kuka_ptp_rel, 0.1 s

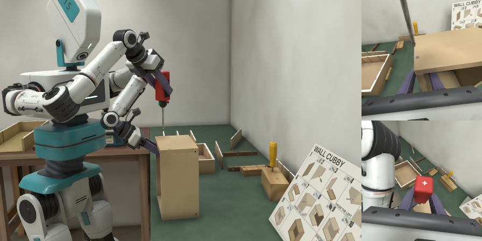R joints 90 17 -52 96 -85 82 1, 441 96 427, 12 70 -71, 98 -17 -1, 42. L joints 114 -9 -126 112 -104 95 156, 449 94 172, 64 51 -58, 63 -78 0, 40. Torso joints 387. Base. Camera 1162 -1036 577, -49 85 -20, 87 50 -2

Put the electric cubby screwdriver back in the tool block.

R: PTP_REL {A1 -0.04, A2 0.01, A3 0.00, A4 -0.06, A5 0.01, A6 -0.01, A7 -0.08}
R: GRIP(1.5)
L: PTP_REL {A1 -0.04, A2 -0.01, A3 -0.02, A4 -0.08, A5 -0.02, A6 -0.03, A7 -0.07}
